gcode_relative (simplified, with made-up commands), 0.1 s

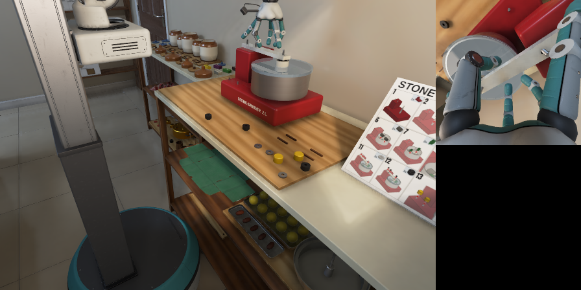R 665 -44 1113, 0 0 -100, 100 0 0, 52, tips 0 -34 147, 110 -35 132, 20 28 147, -20 28 147, -113 -36 129. Base. Camera -114 -933 1347, 45 72 -53, 85 -52 0

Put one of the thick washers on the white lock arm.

G91 G1 X-2.2 Y-3.9 Z1.6 A0.0 B0.0 C0.0 S51.9
